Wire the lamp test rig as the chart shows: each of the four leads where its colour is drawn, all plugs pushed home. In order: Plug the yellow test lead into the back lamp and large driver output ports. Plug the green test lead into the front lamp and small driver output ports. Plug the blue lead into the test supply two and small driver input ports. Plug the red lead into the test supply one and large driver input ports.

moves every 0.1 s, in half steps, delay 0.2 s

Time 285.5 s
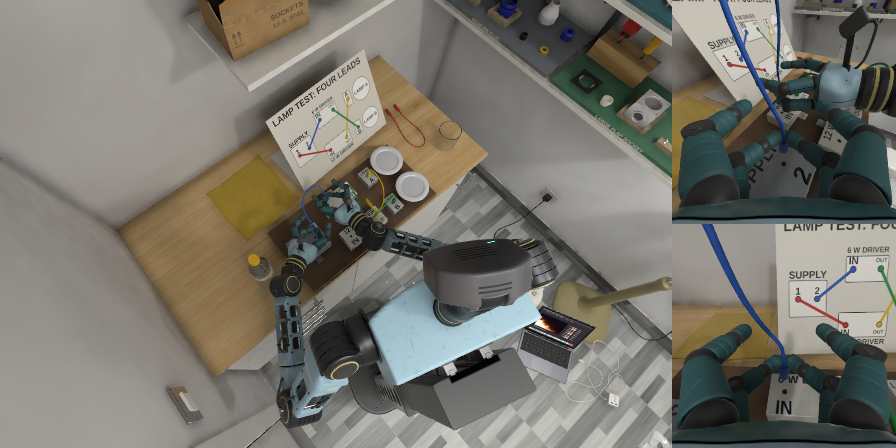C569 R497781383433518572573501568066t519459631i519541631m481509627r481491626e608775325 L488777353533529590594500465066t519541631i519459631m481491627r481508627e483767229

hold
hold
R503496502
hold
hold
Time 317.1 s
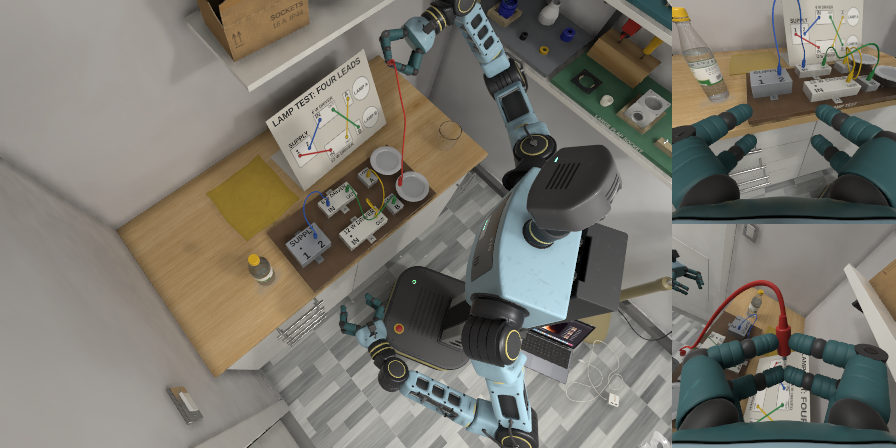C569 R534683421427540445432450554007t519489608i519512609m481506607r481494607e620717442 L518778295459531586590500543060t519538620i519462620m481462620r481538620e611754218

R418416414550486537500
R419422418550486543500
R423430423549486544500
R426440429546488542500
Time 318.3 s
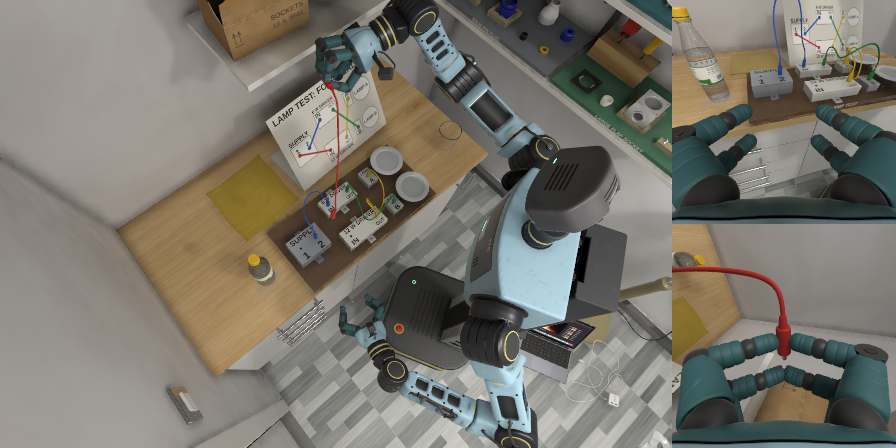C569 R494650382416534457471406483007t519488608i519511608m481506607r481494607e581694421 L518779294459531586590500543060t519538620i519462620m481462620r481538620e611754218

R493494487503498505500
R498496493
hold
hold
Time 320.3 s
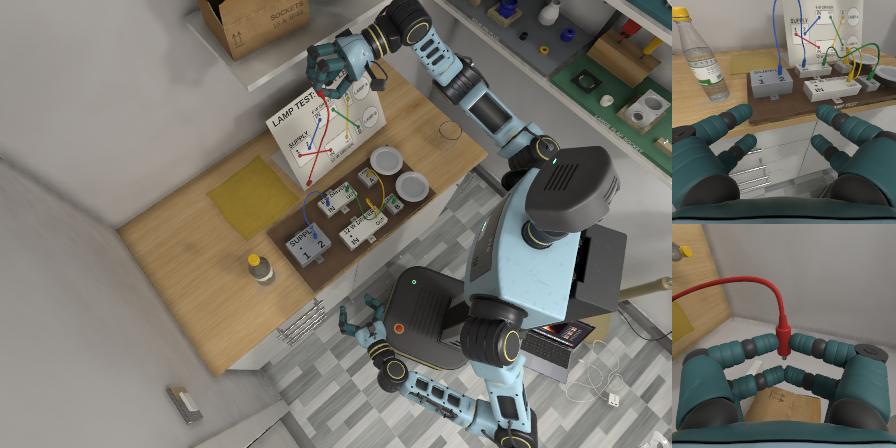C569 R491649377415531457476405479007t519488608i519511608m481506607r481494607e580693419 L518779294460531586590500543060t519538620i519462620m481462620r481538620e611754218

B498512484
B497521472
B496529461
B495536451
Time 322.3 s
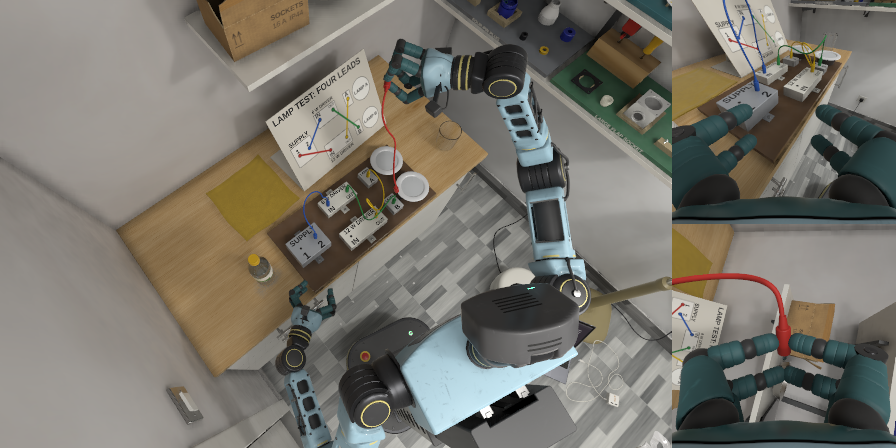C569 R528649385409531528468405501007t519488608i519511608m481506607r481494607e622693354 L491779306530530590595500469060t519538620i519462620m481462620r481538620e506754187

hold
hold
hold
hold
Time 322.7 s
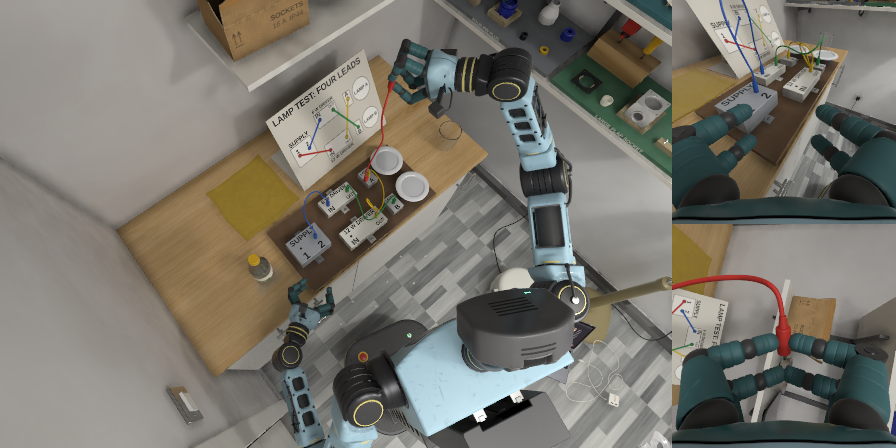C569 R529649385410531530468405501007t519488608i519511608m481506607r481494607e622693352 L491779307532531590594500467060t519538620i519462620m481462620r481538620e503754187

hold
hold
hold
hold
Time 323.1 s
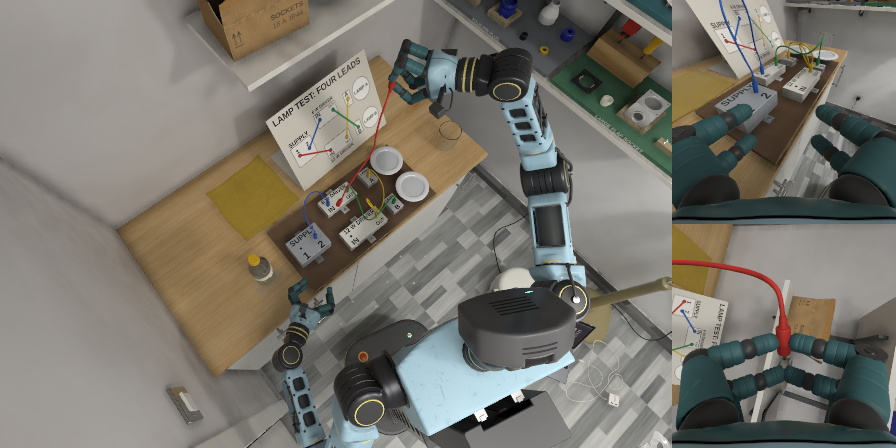C569 R529648385410531530468405501007t519488608i519511608m481506607r481494607e622693352 L491779307532531590594500467060t519538620i519462620m481462620r481538620e503754187

hold
hold
hold
hold
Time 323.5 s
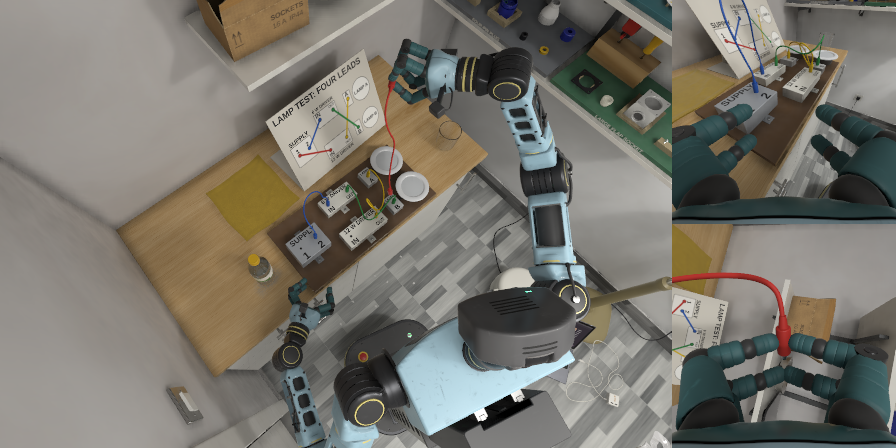C569 R530649385410531529468405501007t519488608i519511608m481506607r481494607e622693352 L491779307532531590594500467060t519538620i519462620m481462620r481538620e503754187

L513496506503500502500
L529494515508500506500
L555488534517504511500
L573480553522508515500
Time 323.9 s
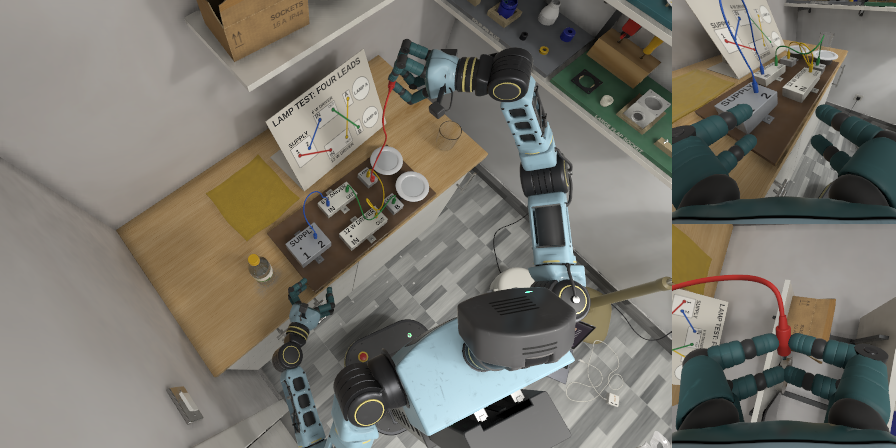C569 R529649385410531530468405501007t519488608i519511608m481506607r481494607e622693352 L491778307532530590594500467060t519538620i519462620m481462620r481538620e503754187

L576466575517514514500
L566452593511518509500
L548440604502524504500
L532432605494524501500e415548629
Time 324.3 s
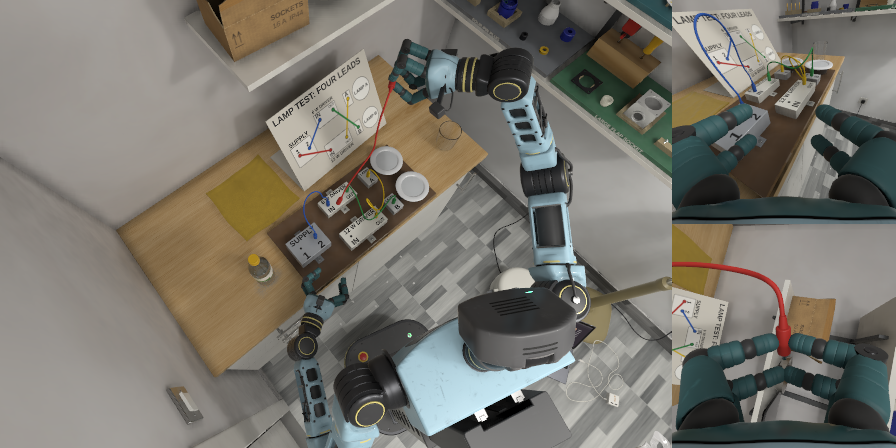C569 R530649385410531530468405501007t519488608i519511608m481506607r481494607e622693352 L500776314532524592593509465060t519538620i519462620m481462620r481538620e504759192

L524422598490522497500
L526410587488516496500
L530402562488504493500
L534400535489494491500
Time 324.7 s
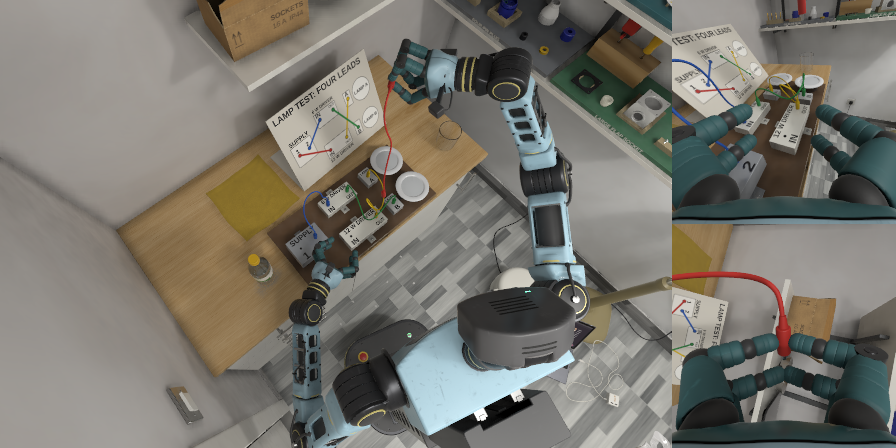C569 R529649385410531530468405501007t519488608i519511608m481506607r481494607e622693352 L510764335546524586586511451060t519538620i519462620m481462620r481538620e490767213

L538406510491486493500
L540416498493482492500
L534436502497484495500
L527458508498488496500
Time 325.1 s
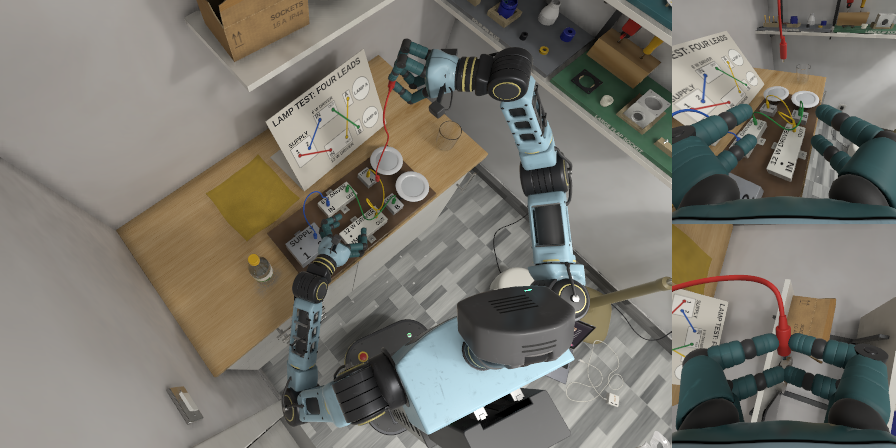C569 R530649385410531530468405501007t519488608i519511608m481506607r481494607e622693352 L515747343546528584587503451060t519538620i519462620m481462620r481538620e484770231

L515478510
hold
hold
hold
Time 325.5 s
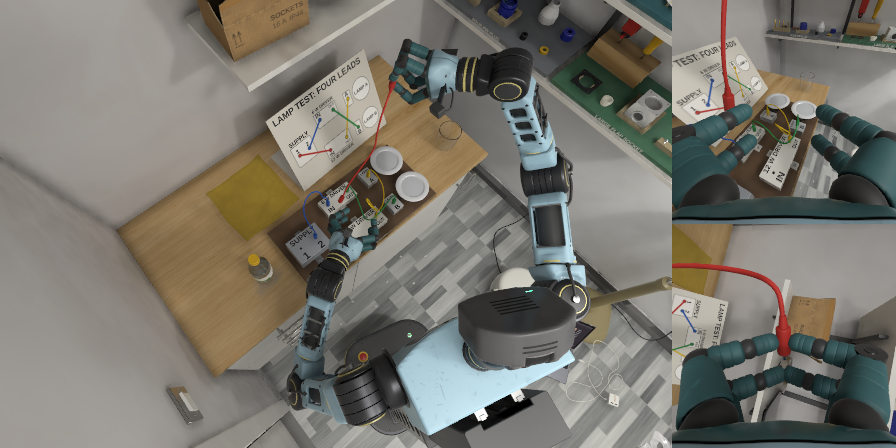C569 R530649385410531530468405501007t519488608i519511608m481506607r481494607e622693352 L520739344540529587591500458060t519538620i519462620m481462620r481538620e487771239

hold
hold
Lt500497504i500505504m500505504r500495504
L501500498t500493507
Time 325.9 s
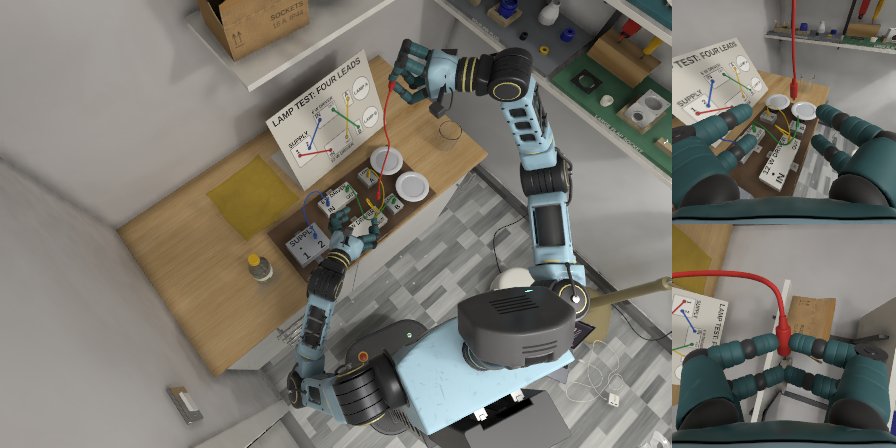C569 R530649385410531530468405501007t519488608i519511608m481506607r481494607e622693352 L520738345540529587591500458060t519538620i519462620m481462620r481538620e487771239

Lt500494507i500505504m500505504r500495504
Lt500501506i500506504m500506504r500494504
Lt500507504i500504503m500506503r500494503
Lt500508503i500501503m500506503r500494503
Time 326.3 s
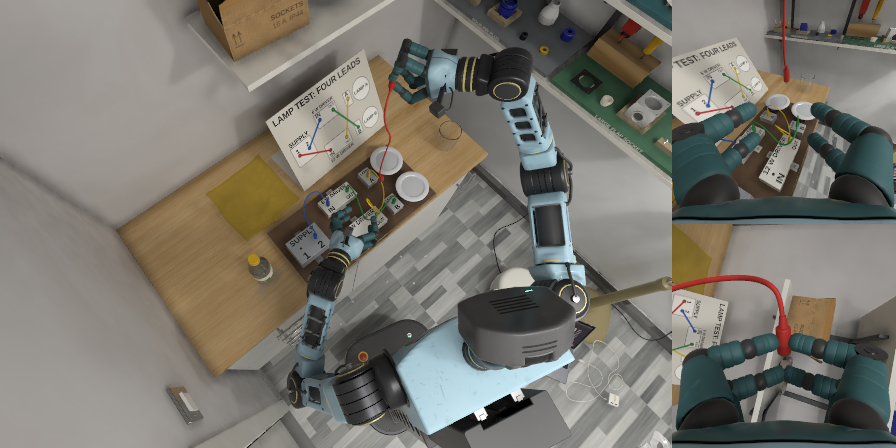C569 R530649385410531530468405501007t519488608i519511608m481506607r481494607e622693352 L520738345540529587591500458051t519533626i519466623m481466623r481534624e487771239

Li500498503m500506503r500494503
Li500496503m500506503r500494503
Li500496503m500504503r500496503
Li500495502m500501502r500499502
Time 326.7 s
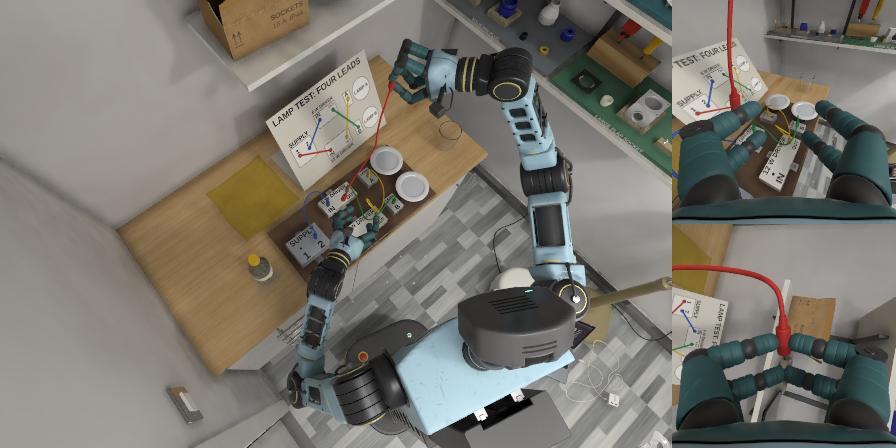C569 R530649385410531530468405501007t519488608i519511608m481506607r481494607e622693352 L520738345540529587591500458056t519540630i519468627m481473627r481527627e487771239

Li500494502m500499502r500501502
Li500494501
Li500496501
hold
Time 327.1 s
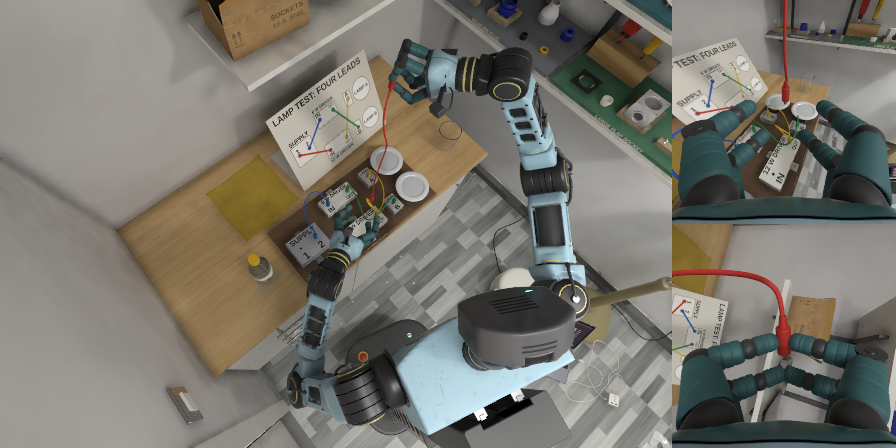C569 R530649385410531530468405501007t519488608i519511608m481506607r481494607e622693352 L520738345540529587591500458061t519541631i519464630m481476630r481524630e487771239

hold
hold
hold
hold
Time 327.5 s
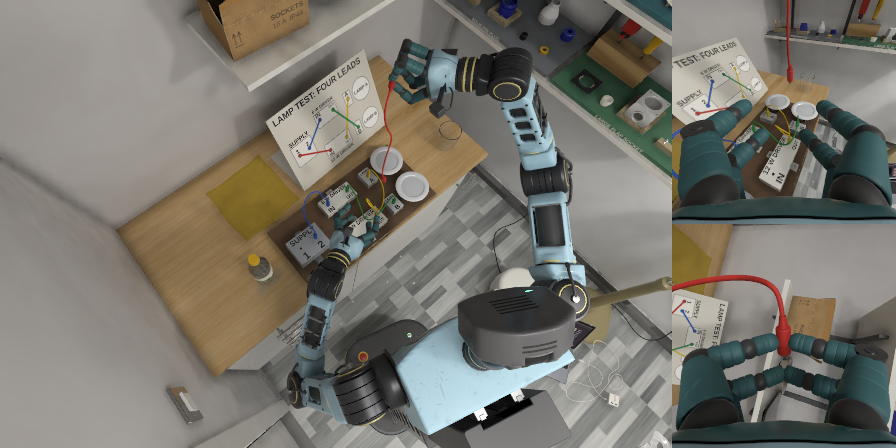C569 R530649385410531530468405501007t519488608i519511608m481506607r481494607e622693352 L520738345540529587591500458066t519541631i519459631m481475631r481525631e487771239

hold
hold
hold
hold
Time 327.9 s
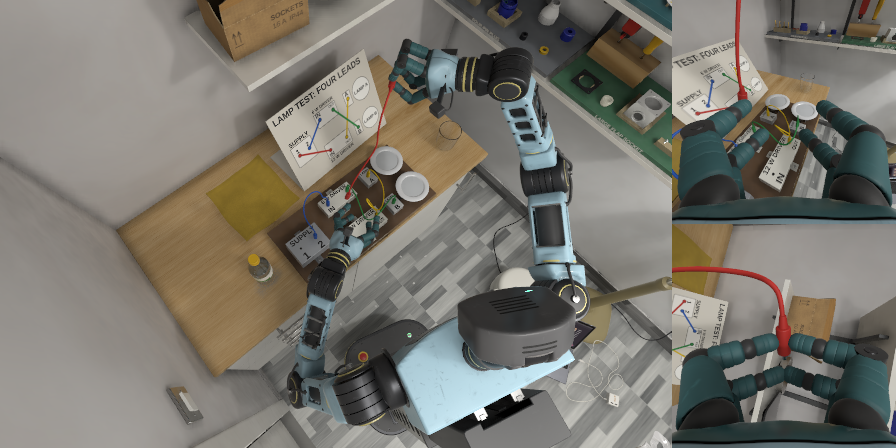C569 R530649385410531530468405501007t519488608i519511608m481506607r481494607e622693352 L520738345540529587591500458066t519541631i519459631m481475631r481525631e487771239

hold
hold
hold
hold
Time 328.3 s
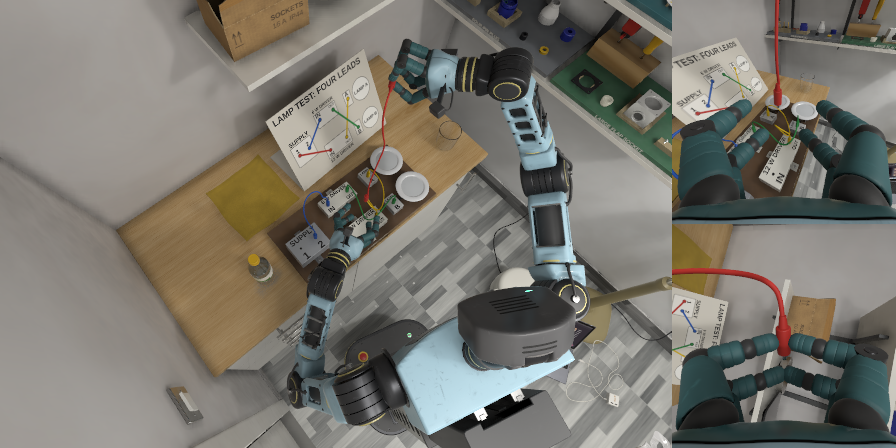C569 R530649385410531530468405501007t519488608i519511608m481506607r481494607e622693352 L520738345540529587591500458066t519541631i519459631m481475631r481525631e487771239

hold
hold
hold
hold
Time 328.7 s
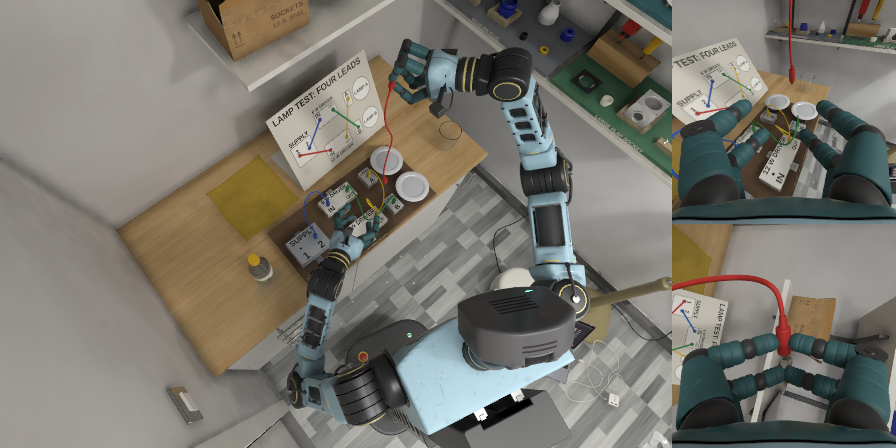C569 R530649385410531530468405501007t519488608i519511608m481506607r481494607e622693352 L520738345540529587591500458066t519541631i519459631m481475631r481525631e487771239

hold
hold
hold
hold
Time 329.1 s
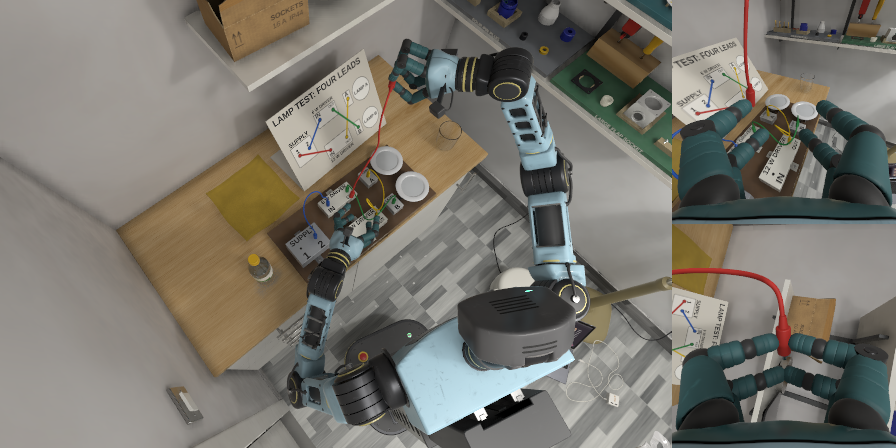C569 R530649385410531530468405501007t519488608i519511608m481506607r481494607e622693352 L520738345540529587591500458066t519541631i519459631m481475631r481525631e487771239

hold
hold
hold
hold
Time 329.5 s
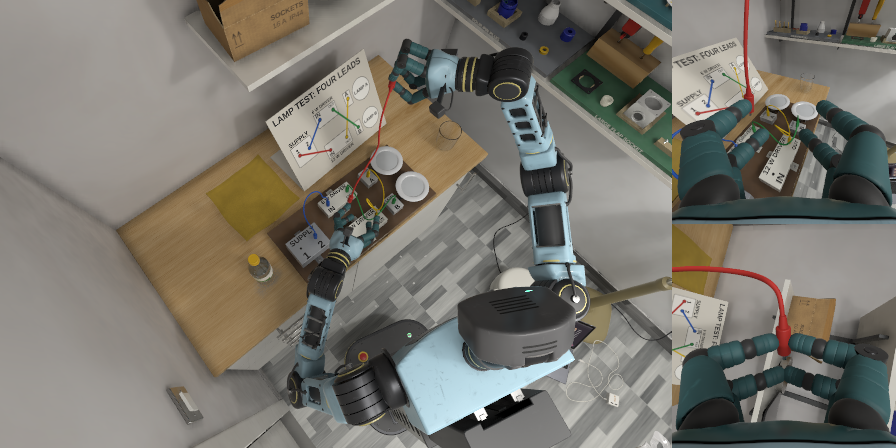C569 R530649385410531530468405501007t519488608i519511608m481506607r481494607e622693352 L520738345540529587591500458066t519541631i519459631m481475631r481525631e487771239

hold
hold
hold
hold
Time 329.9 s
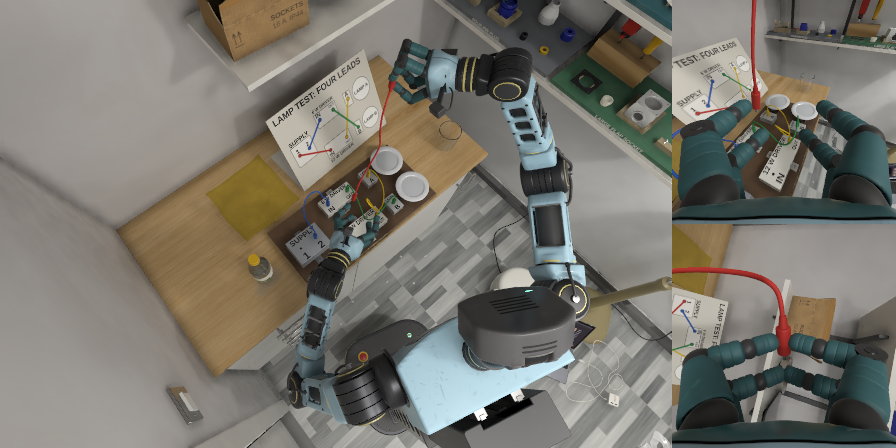C569 R530649385410531530468405501007t519488608i519511608m481506607r481494607e622693352 L520738345540529587591500458066t519541631i519459631m481475631r481525631e487771239

hold
hold
hold
hold
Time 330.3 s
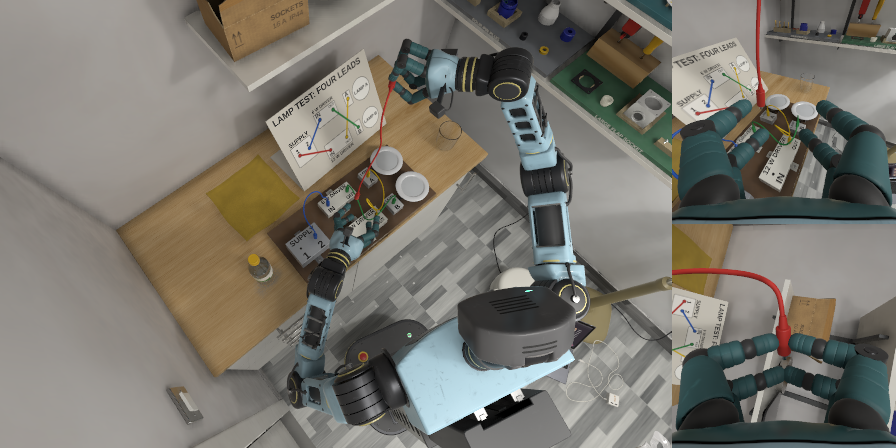C569 R530649385410531530468405501007t519488608i519511608m481506607r481494607e622693352 L520738345540529587591500458066t519541631i519459631m481475631r481525631e487771239

hold
hold
hold
hold
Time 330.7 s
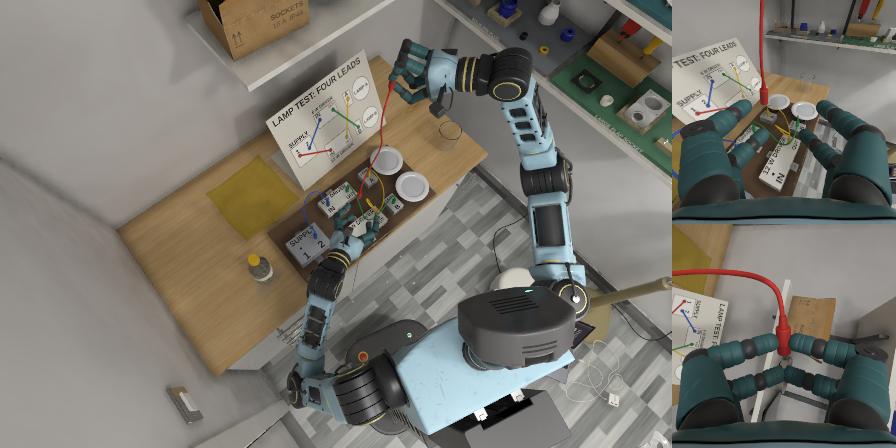C569 R530649385410531530468405501007t519488608i519511608m481506607r481494607e622693352 L520738345540529587591500458066t519541631i519459631m481475631r481525631e487771239

hold
hold
hold
hold
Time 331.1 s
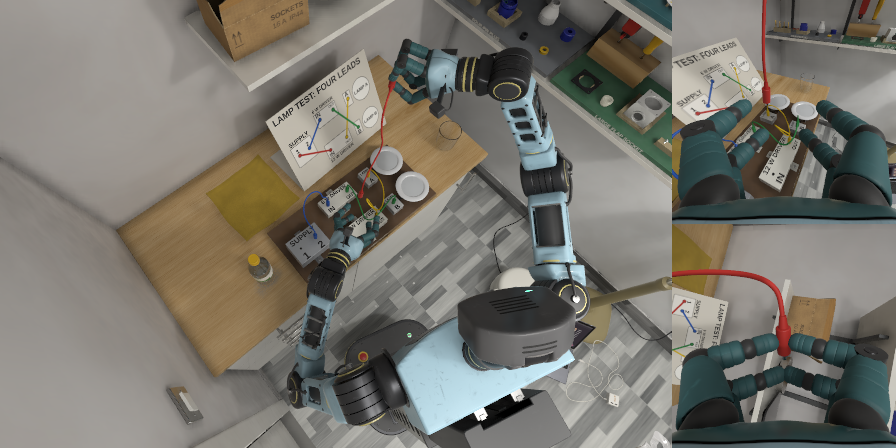C569 R530649385410531530468405501007t519488608i519511608m481506607r481494607e622693352 L520738345540529587591500458066t519541631i519459631m481475631r481525631e487771239

hold
hold
hold
hold
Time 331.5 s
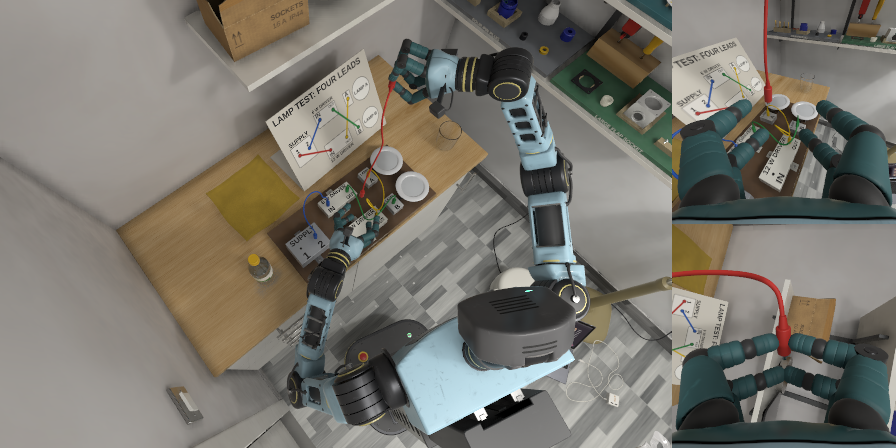C569 R530649385410531530468405501007t519488608i519511608m481506607r481494607e622693352 L520738345540529587591500458066t519541631i519459631m481475631r481525631e487771239

hold
hold
hold
hold
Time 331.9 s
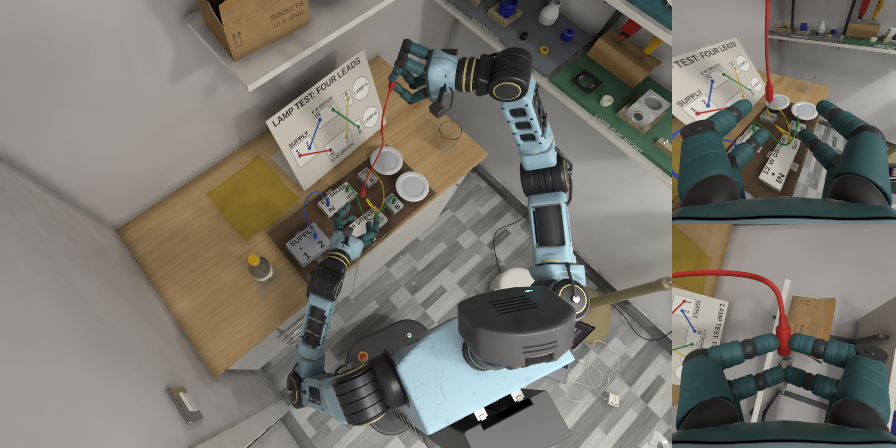C569 R530649385410531530468405501007t519488608i519511608m481506607r481494607e622693352 L520738345540529587591500458066t519541631i519459631m481475631r481525631e487771239

hold
Rt500505497i499493496
hold
hold
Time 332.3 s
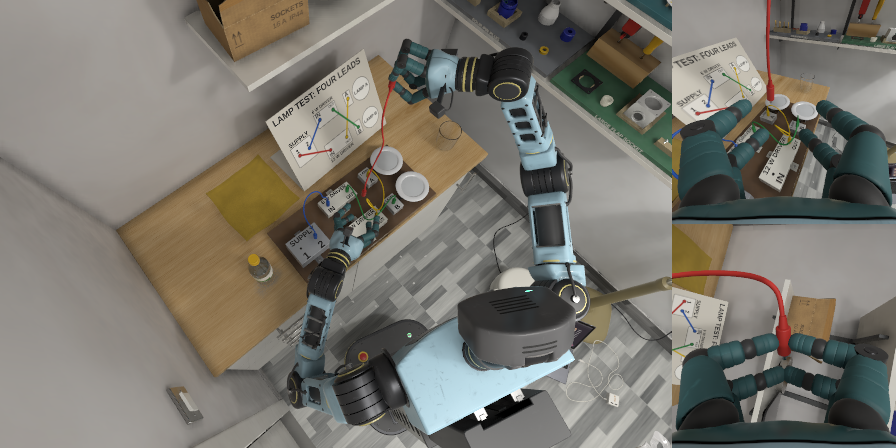C569 R530649385410531530468405501007t519488608i519511608m481506607r481494607e622693352 L520738345540529587591500458066t519541631i519459631m481475631r481525631e487771239

hold
hold
hold
hold
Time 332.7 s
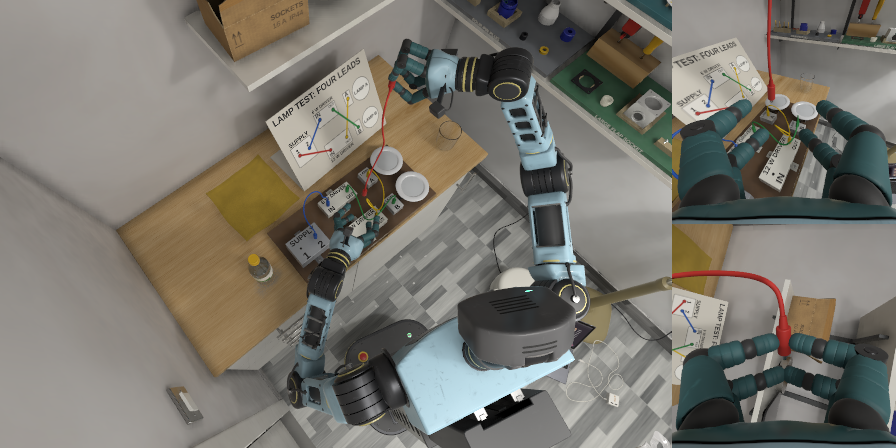C569 R530649385410531530468405501007t519489608i519512609m481506607r481494607e622693352 L520738345540529587591500458066t519541631i519459631m481475631r481525631e487771239

hold
hold
hold
hold
Rt500504497i499492494
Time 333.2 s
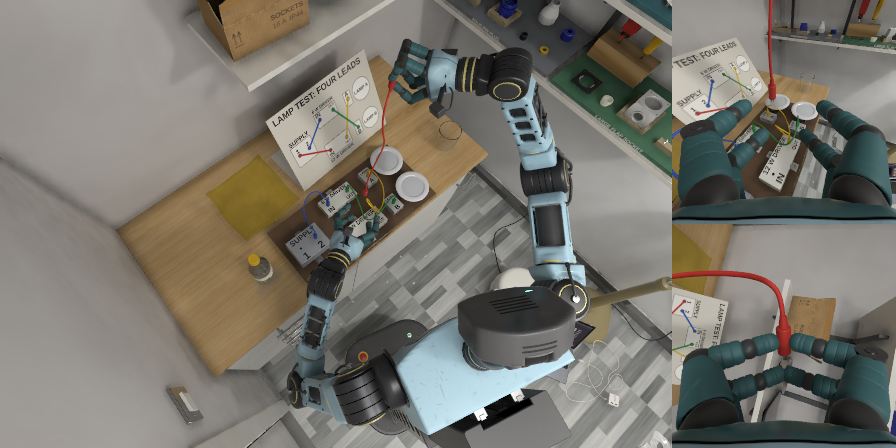C569 R530649385410531530468405501007t519489608i519512609m481506607r481494607e622693352 L520738345540529587591500458066t519541631i519459631m481475631r481525631e487771239

hold
hold
hold
hold
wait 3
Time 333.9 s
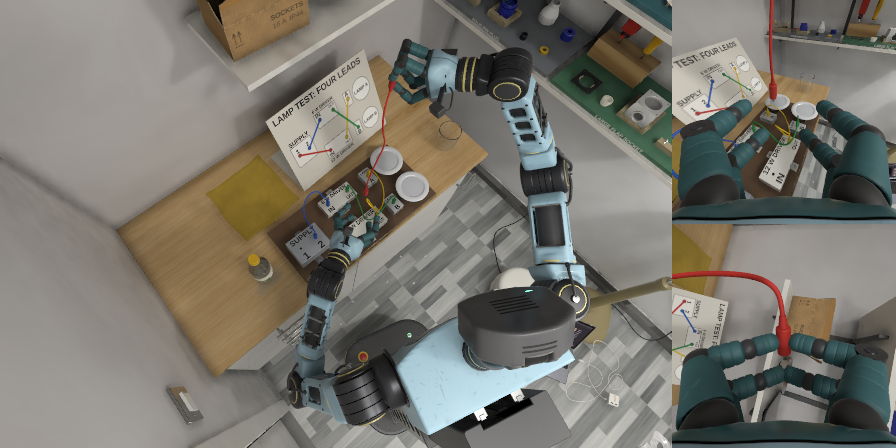C569 R530649385410531530468405501007t519489608i519512609m481506607r481494607e622693352 L520738345540529587591500458066t519541631i519459631m481475631r481525631e487771239

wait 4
L500492503
L500484510
L500470523503500500500
L501462537504500501500
L506462551506500502500
L512472558506500502500
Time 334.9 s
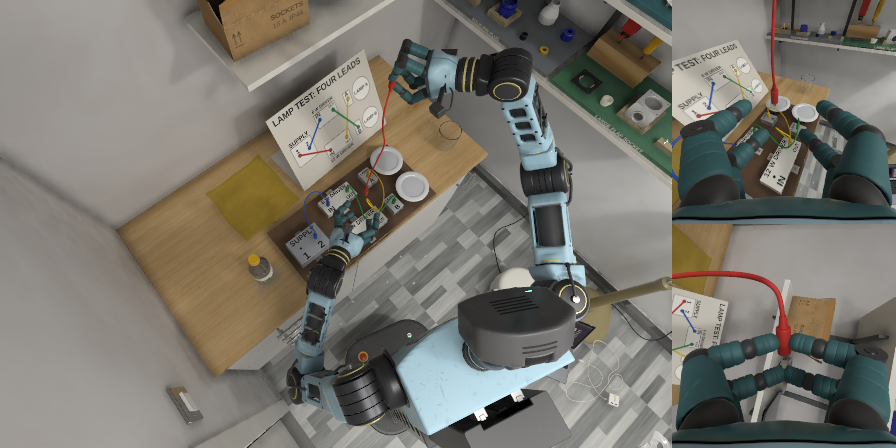C569 R530649385410531530468405501007t519489608i519512609m481506607r481494607e622693352 L520736347540529587591500458066t519541631i519459631m481475631r481525631e486771243

L518486561
L522498559
L520506546
L515506530
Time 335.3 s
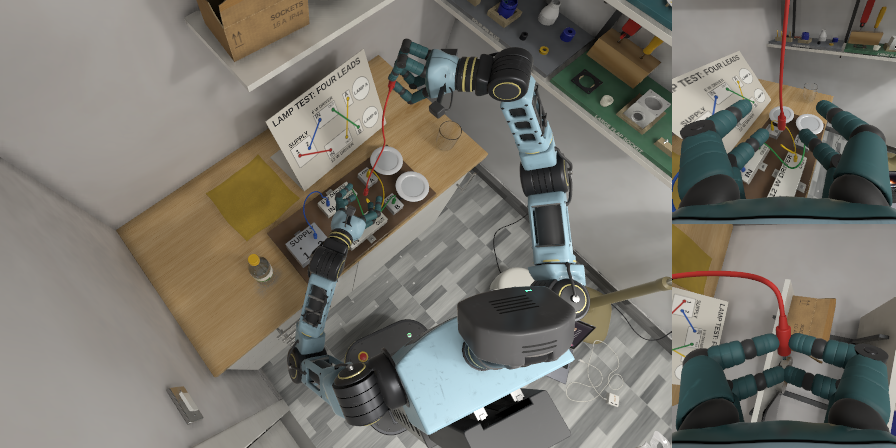C569 R530649385410531530468405501007t519489608i519512609m481506607r481494607e622693352 L522731357540526588591502458066t519541631i519459631m481475631r481525631e487769255

L507504513
hold
hold
hold
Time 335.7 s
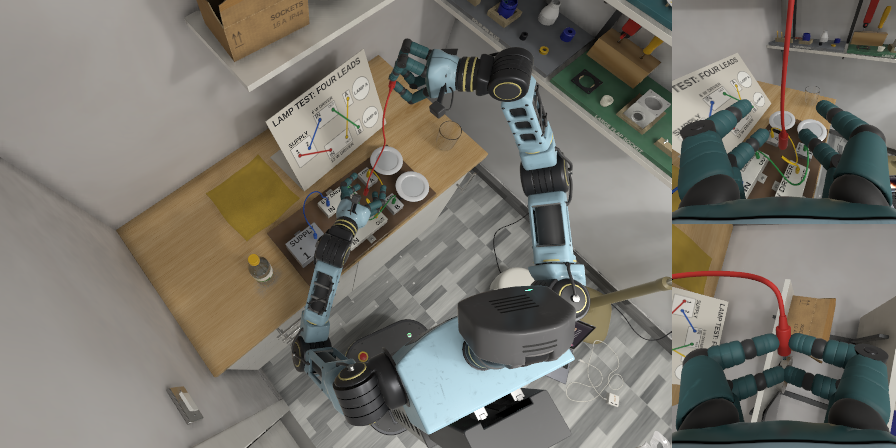C569 R530649385410531530468405501007t519489608i519512609m481506607r481494607e622693352 L525732364540526588591502458066t519541631i519459631m481475631r481525631e489768260

hold
hold
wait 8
L503502505
L507506511
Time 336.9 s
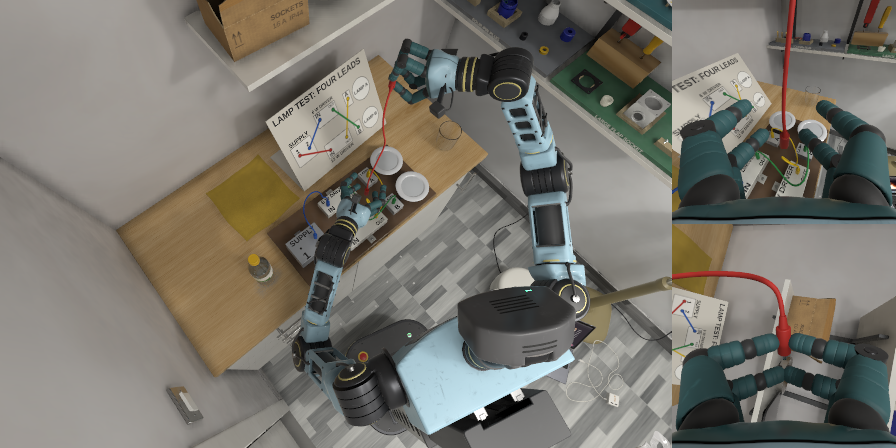C569 R530649385410531530468405501007t519489608i519512609m481506607r481494607e622693352 L525732364540526588591502458066t519541631i519459631m481475631r481525631e489768260

L507506511
hold
hold
hold
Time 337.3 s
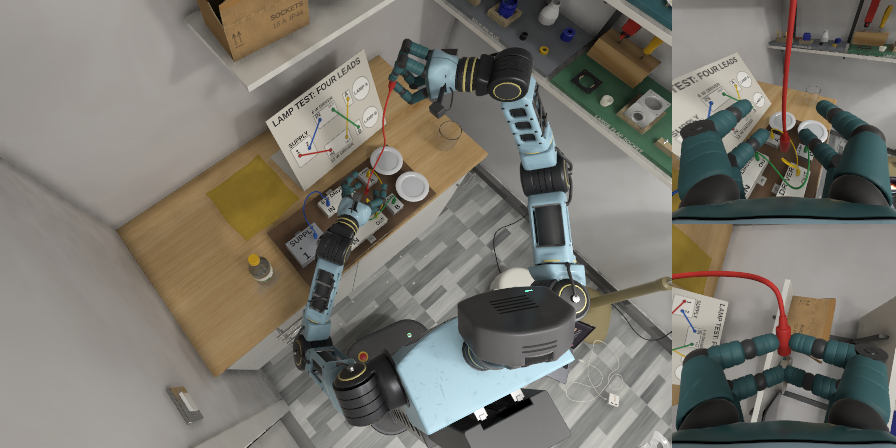C569 R530649385410531530468405501007t519489608i519512609m481506607r481494607e622693352 L525732366540526588591502458066t519541631i519459631m481475631r481525631e490768261

hold
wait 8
Lm500509500r500491500
Lm500514497r500485497
Lm500516495r500484495
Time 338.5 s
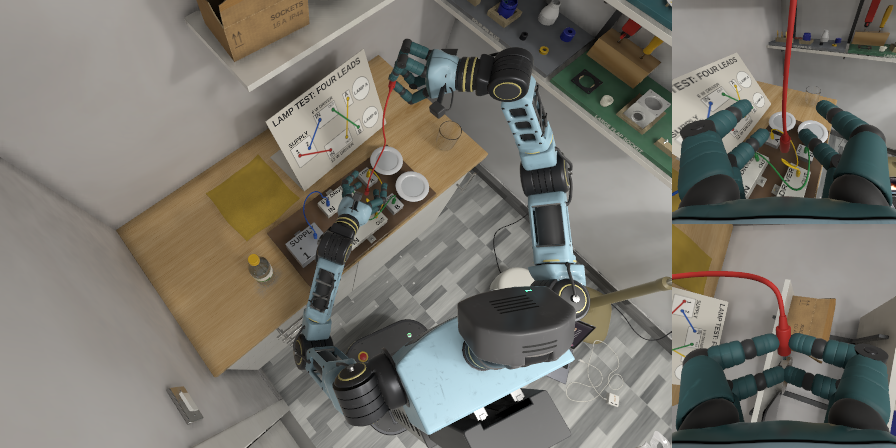C569 R530649385410531530468405501007t519489608i519512609m481506607r481494607e622693352 L526733366540526588591502458066t519541631i519459631m481475631r481525631e490768261

Lm500516494r500484494
Lm500515493r500485493
Lm500514492r500485492
Lm500514492
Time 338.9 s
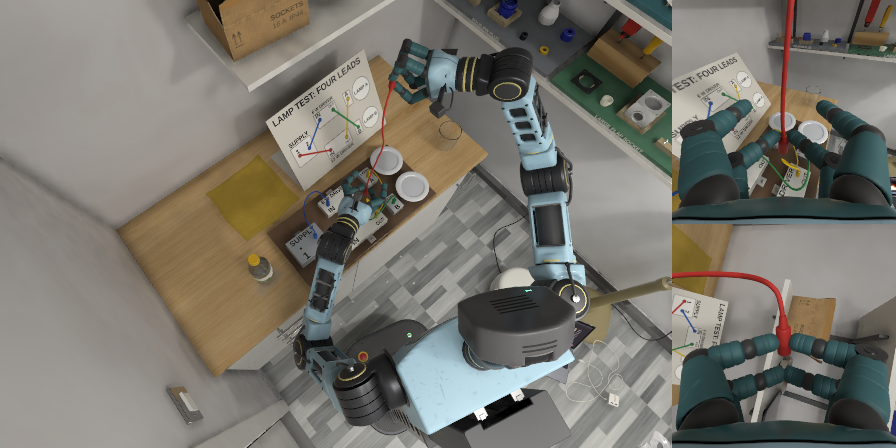C569 R530649385410531530468405501007t519489608i519512609m481506607r481494607e622693352 L526733366540526588591502458066t519541631i519459631m481490627r481510628e490768261

hold
hold
hold
Lm500494498r500507498
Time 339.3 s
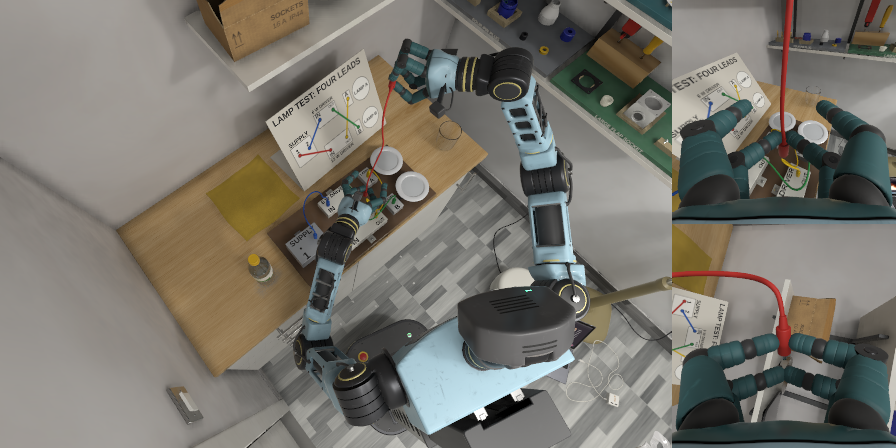C569 R530649385410531530468405501007t519489608i519512609m481506607r481494607e622693352 L526733366540526588591502458066t519541631i519459631m481492626r481509627e490768261

hold
Lm500494498
Lm500491500r500509500
Lm500487504r500512503
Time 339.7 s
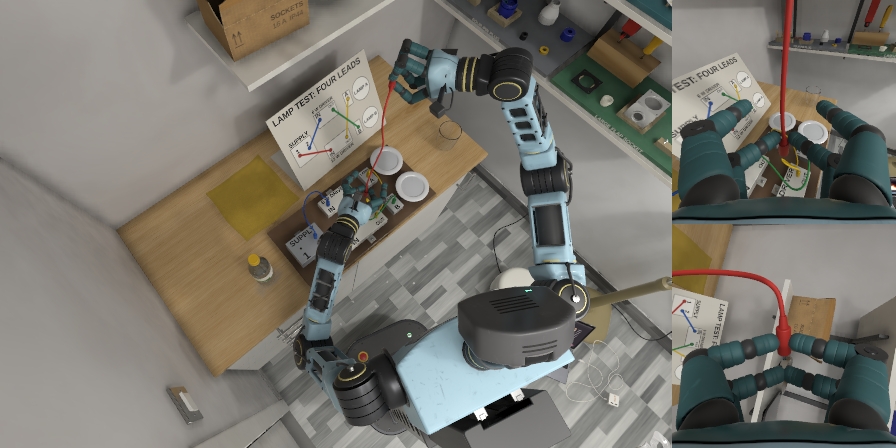C569 R530649385410531530468405501007t519489608i519512609m481506607r481494607e622693352 L526733366540526588591502458066t519541631i519459631m481489625r481512625e490768261

Lm500492503r500508503
Lm500497503r500503503
Lm500499503r500501503
Rt500504498i499492493 Lm500499503r500501503
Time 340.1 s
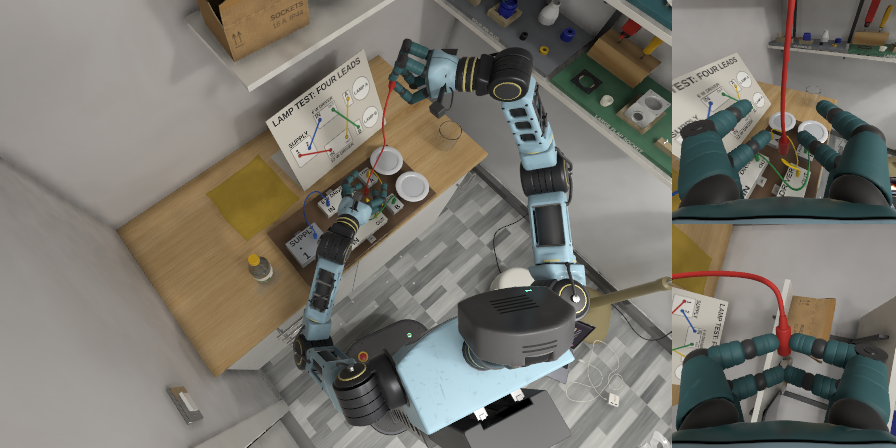C569 R530649385410531530468405501007t519489608i519512609m481506607r481494607e622693352 L526733366540526588591502458066t519541631i519459631m481477627r481523627e490768261

Lm500497502r500502502
Lm500498501
Ri499492494 Lm500499501r500501501
Rt500503498i500496499m500494496r500506496
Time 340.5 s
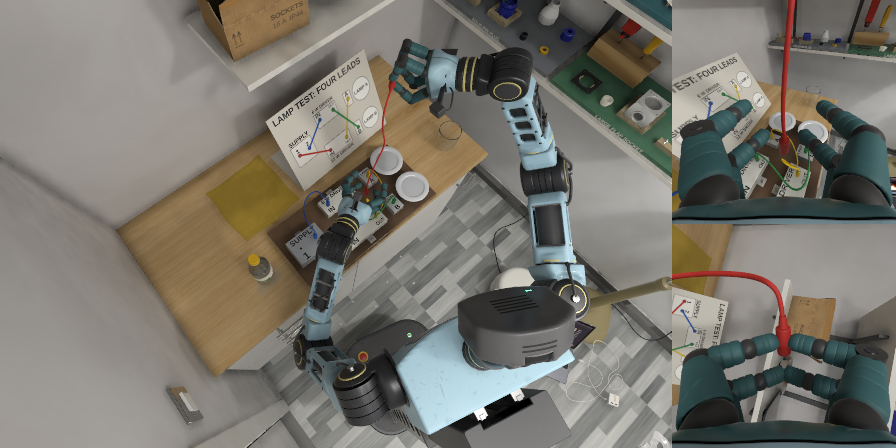C569 R530649385410531530468405501006t519489608i519510607m481506607r481494607e622693352 L526733366540526588591502458066t519541631i519459631m481476630r481525630e490768261

Rt500503499i500498501m500493496r500507496
Rt500503503i500500506m500498502r500502502
hold
Rt500500501i500503503m500500501r500500501
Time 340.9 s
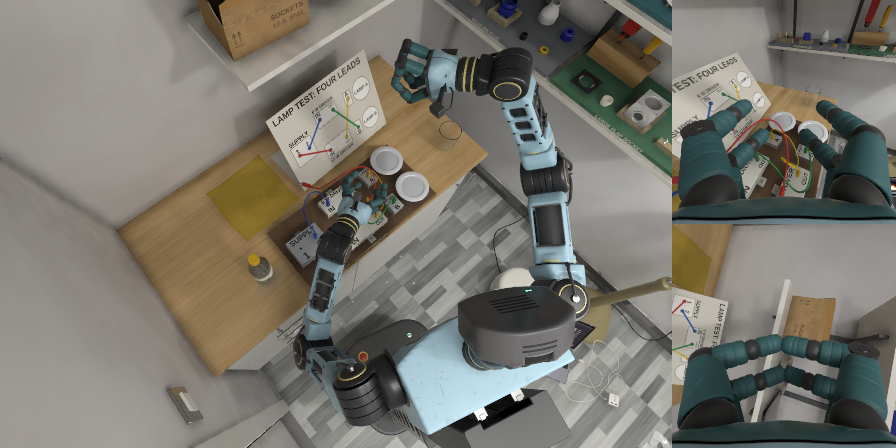C569 R530649385410531530468405501000t519493607i519505604m481506608r481494608e622693352 L526733366540526588591502458066t519541631i519459631m481475631r481526631e490768261

Rt500502498i500497499m500495497r500505497
Ri500497499m500495497r500505497
Ri500497499
hold
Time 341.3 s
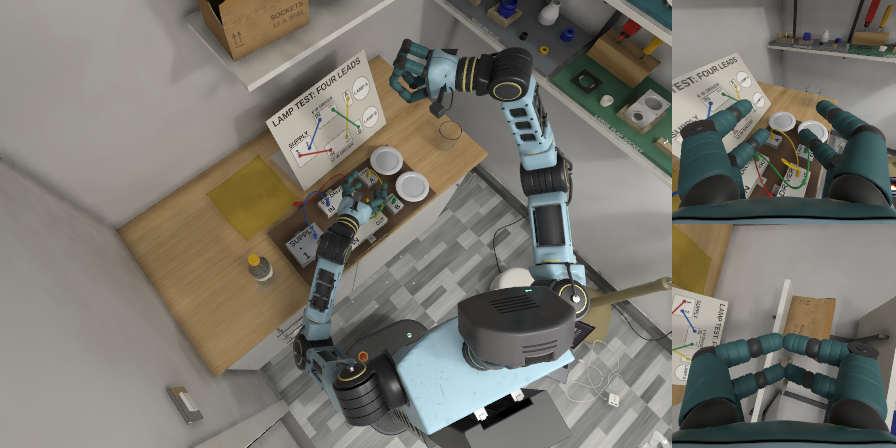C569 R530649385410531530468405501000t519493609i519506608m481506610r481494610e622693352 L526733366540526588591502458066t519541631i519459631m481475631r481526631e490768261

Rm500496497r500504497
Ri500499499m500497497
Rr500503497
hold
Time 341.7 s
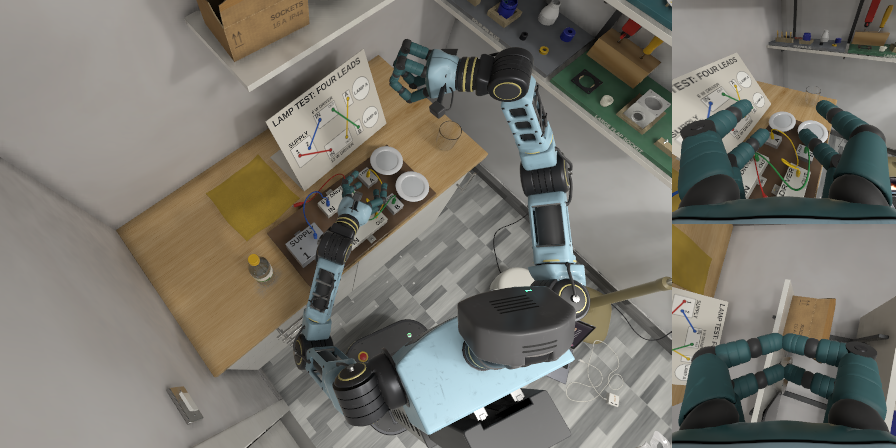C569 R530649385410531530468405501000t519493609i519505608m481506610r481494610e622693352 L526733366540526588591502458066t519541631i519459631m481475631r481526631e490768261

hold
Rm500497498
Rt500501499r500502498 B502499501
Rm500498498 B510497505
B499501499
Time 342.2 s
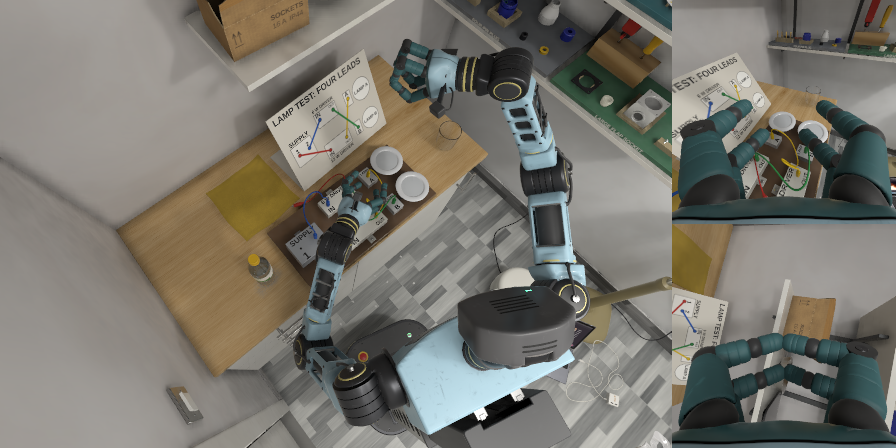C569 R530649385410531529468405501000t519493609i519506608m481506609r481494609e622693352 L526733366540526588591502458066t519541631i519459631m481475631r481526631e490768261

hold
hold
Rm500498498
Rr500502498
